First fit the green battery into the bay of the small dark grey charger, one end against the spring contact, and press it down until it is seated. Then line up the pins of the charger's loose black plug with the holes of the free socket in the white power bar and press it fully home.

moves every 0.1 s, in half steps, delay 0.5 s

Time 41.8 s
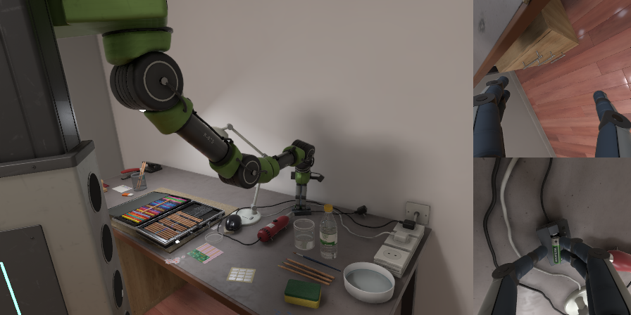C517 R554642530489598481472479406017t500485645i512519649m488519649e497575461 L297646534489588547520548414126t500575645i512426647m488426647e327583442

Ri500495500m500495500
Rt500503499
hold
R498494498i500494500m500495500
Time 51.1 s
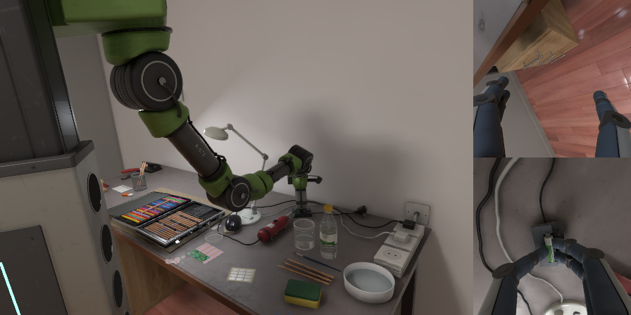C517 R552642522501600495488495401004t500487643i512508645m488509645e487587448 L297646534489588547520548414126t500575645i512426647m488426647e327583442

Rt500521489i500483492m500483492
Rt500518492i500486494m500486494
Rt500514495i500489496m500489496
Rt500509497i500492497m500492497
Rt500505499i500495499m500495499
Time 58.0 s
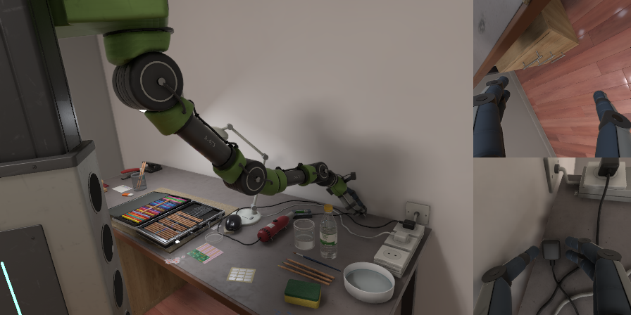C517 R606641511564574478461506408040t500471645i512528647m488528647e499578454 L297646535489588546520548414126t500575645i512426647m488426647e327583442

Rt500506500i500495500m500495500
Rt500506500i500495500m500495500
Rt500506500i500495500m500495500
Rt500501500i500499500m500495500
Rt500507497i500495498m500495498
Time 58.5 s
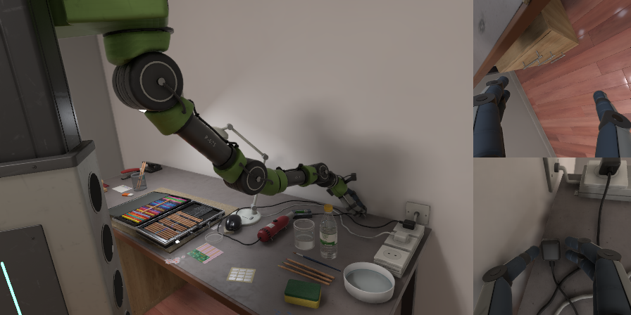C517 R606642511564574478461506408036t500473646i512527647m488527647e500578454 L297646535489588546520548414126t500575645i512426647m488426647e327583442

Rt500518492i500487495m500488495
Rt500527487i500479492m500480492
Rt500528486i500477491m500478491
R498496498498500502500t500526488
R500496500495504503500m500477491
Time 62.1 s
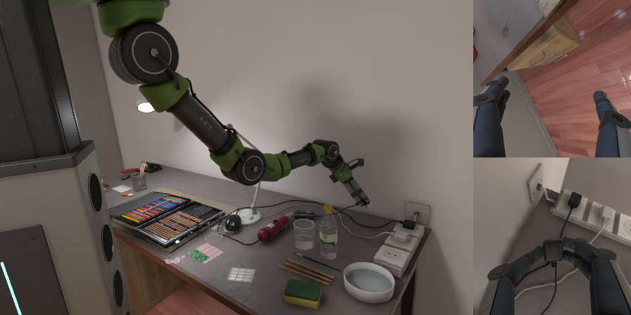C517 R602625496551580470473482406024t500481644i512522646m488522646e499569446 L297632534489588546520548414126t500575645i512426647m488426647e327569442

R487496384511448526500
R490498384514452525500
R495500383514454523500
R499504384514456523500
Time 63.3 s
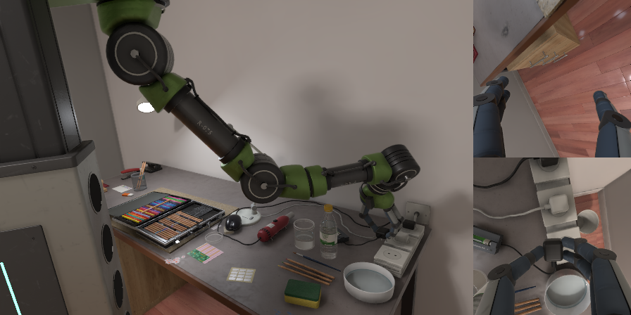C517 R596626441520598509567493426024t500481644i512522646m488522646e510567418 L297632534489588546520548414126t500575645i512426647m488426647e327569442

hold
R510508510498500498500
R519518520
R520522522498500498500
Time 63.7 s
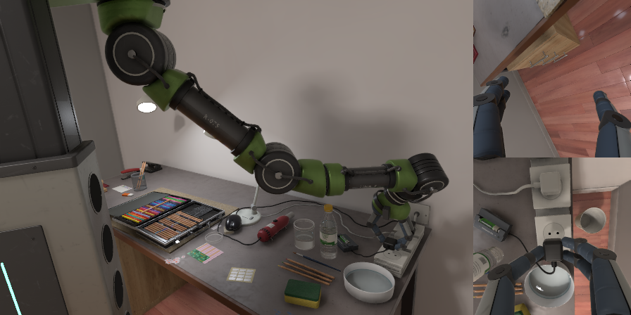C517 R595627432510598514576502435024t500481644i512522646m488522646e518560413 L297632534489588547520548414126t500575645i512426647m488426647e327569442

R514520515498500498500
R507518507
R502516502
R500514500
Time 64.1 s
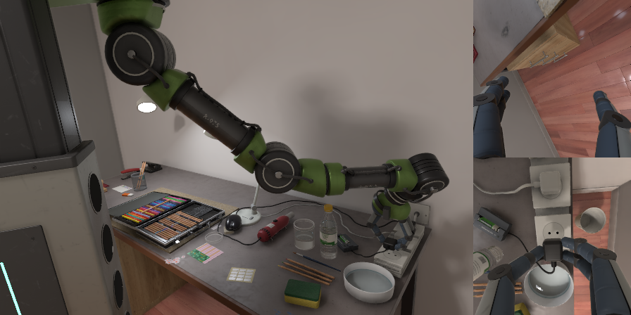C517 R596627432510599514576501435024t500480644i512522646m488521646e518560413 L297632534489588546520548414126t500575645i512426647m488426647e327569442

R498514498
hold
hold
hold
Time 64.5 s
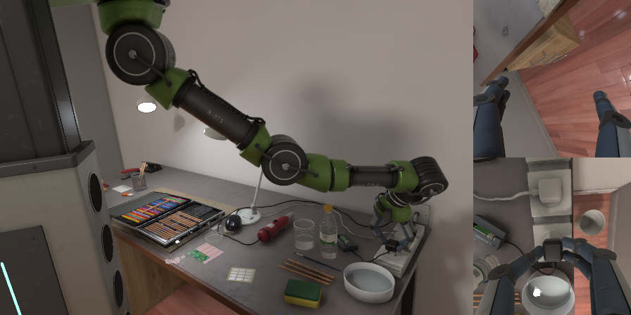C517 R599631435511599513576500435024t500480644i512522646m488521646e522556415 L297632535489588546520548414126t500575645i512426647m488426647e327569442

hold
R498512500
R498518498
R498524498
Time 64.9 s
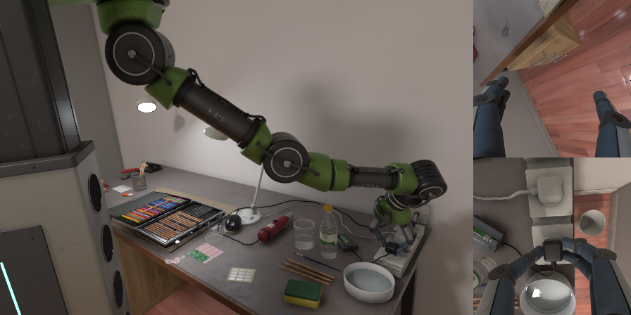C517 R599633435511599513576500435024t500480644i512522646m488521646e523555415 L297632534489588546520548414126t500575645i512426647m488426647e327569442

R496528497
R496534497
R496538497
R496542497
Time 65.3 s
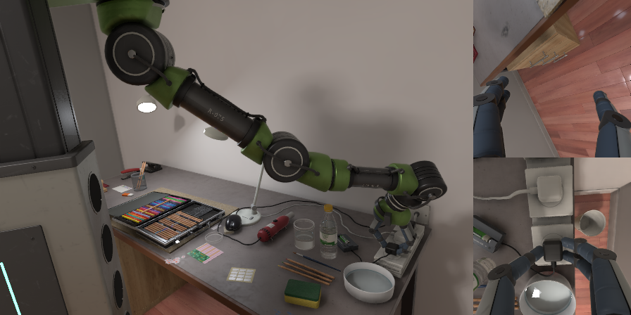C517 R599634435511599513576500435024t500480644i512522646m488521646e523555415 L297632534489588546520548414126t500575645i512426647m488426647e327569442

R494544497t500526488i500478492m500479493
R494544497
R492544497
hold
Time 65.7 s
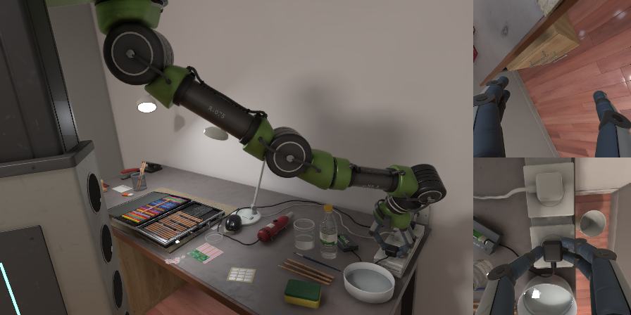C517 R599636435512598513576499435024t500480644i512522646m488521646e525552415 L297632534489588547520548414126t500575645i512426647m488426647e327569442

hold
hold
hold
R492526499
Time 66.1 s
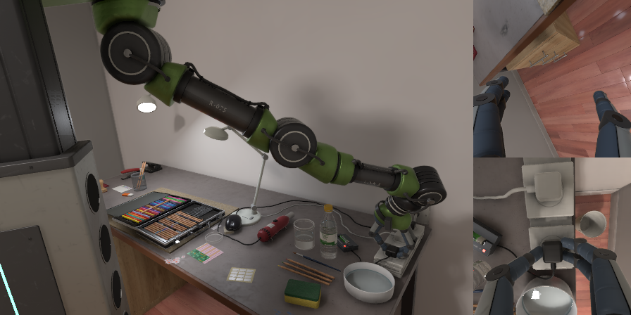C517 R599636435512598514576499436024t500480643i512521646m488520645e529547415 L296633534490588547520548414126t500575645i512426647m488426647e327569442

R494510499
R494500499
R494492499
R494492499
hold
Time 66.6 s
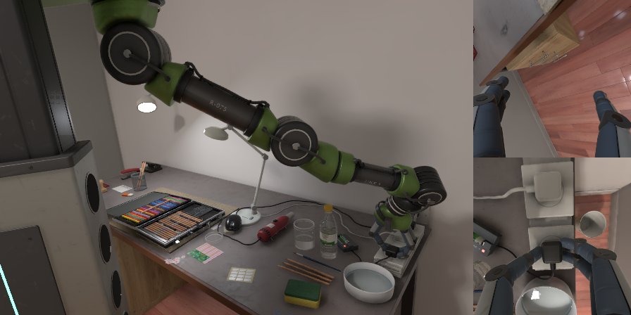C517 R599637435512598514576499436024t500479643i512521645m488520645e529546415 L296633534490588547520548414126t500575645i512426647m488426647e327569442

hold
R496494497
L498500498
Ri500477491m500478491
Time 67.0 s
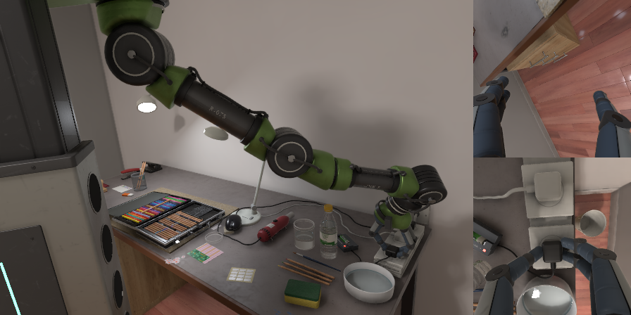C517 R599636435511599513576500435024t500480643i512521646m488520645e525553415 L297632535489588546520548414126t500575645i512426647m488426647e327569442

R498496498t500513495i500488496m500488496
Rt500499500i500499500m500499500
R500498498t500499500i500501500m500501500
Rt500498500i500502500m500502500
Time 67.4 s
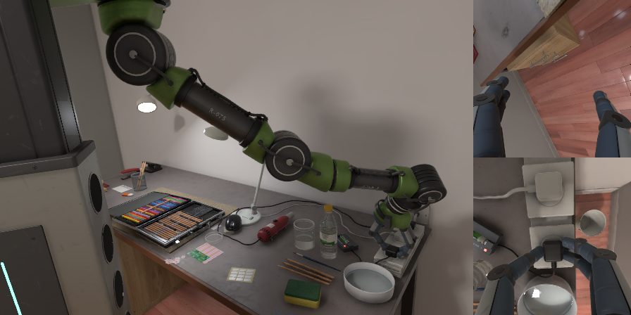C517 R599636435511599513576499435024t500480644i512522646m488521646e524554415 L297632534489588546520548414126t500575645i512426647m488426647e327569442

R498488498t500497500i500503500m500503500
R496470497500502498500t500492500i500508500m500508500
R497450495497506493500t500484501i500513500m500514500
R495432495493514482500
R491420496489522472500
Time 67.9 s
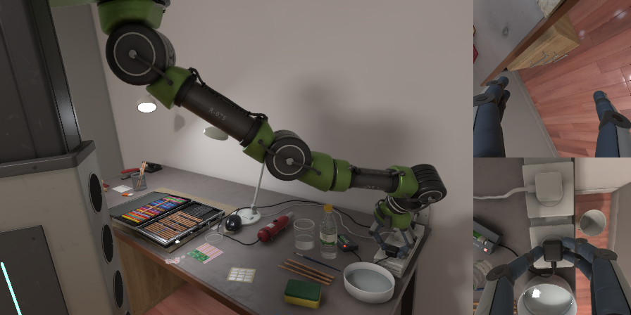C517 R599636435511599513576500435028t500478644i512524647m488523646e524554415 L297632534489588546520548414126t500575645i512426647m488426647e327569442

R489410496485530461500
R487410496483534458500
R489434496487526469500
R492462499
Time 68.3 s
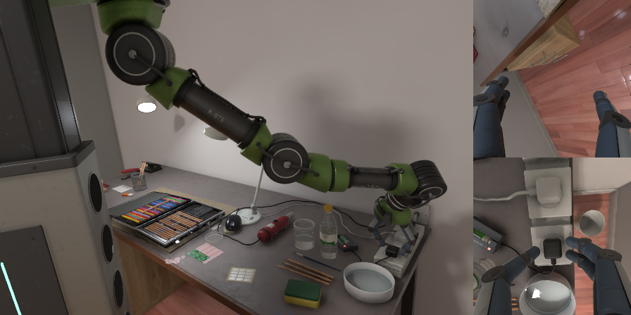C517 R599632435513598512576499435044t500470645i512531647m488530647e521556415 L297632534489588546520548414126t500575645i512426647m488426647e327569442

hold
hold
hold
hold
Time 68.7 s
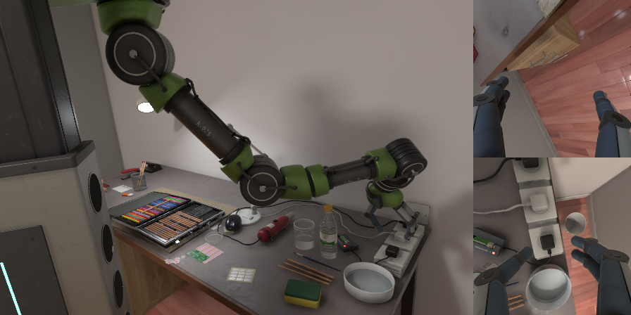C517 R599619434531595502564480425059t500461645i512537647m488538646e507570416 L297632534489588546520548414126t500575645i512426647m488426647e327569442

hold
hold
hold
hold
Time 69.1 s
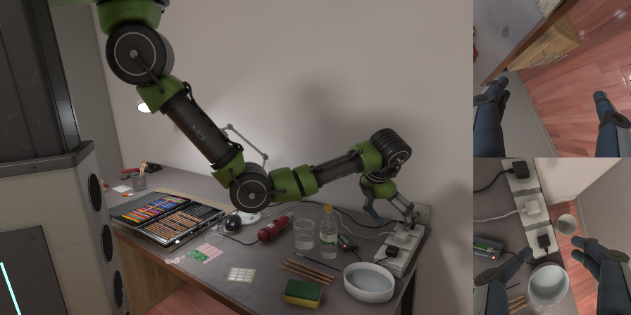C517 R598614434538592497557474422059t500461645i512538647m488538646e502573417 L297632534489588546520548414126t500575645i512426647m488426647e327569442

hold
hold
hold
hold
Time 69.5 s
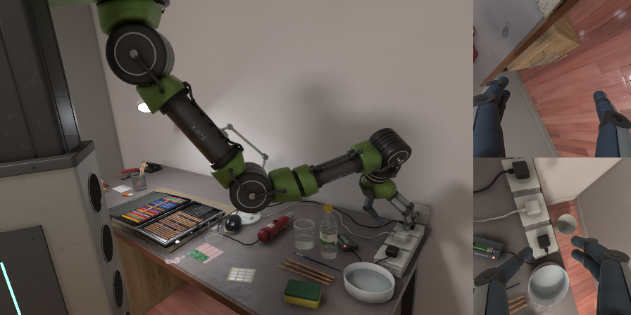C517 R598614434538592497557474422059t500461645i512538647m488538646e502573417 L297632534489588546520548414126t500575645i512426647m488426647e327569442

hold
hold
hold
hold
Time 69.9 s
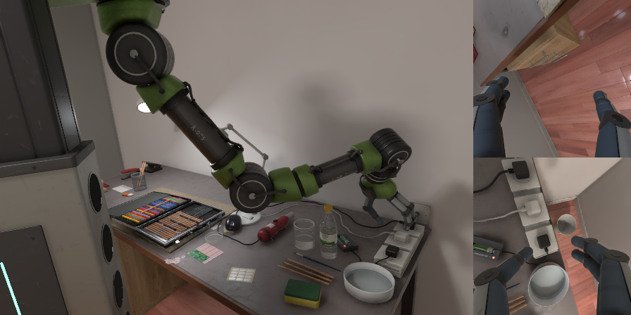C517 R598614434538592497557474422059t500461645i512538647m488538646e502573417 L297632534489588546520548414126t500575645i512426647m488426647e327569442

done
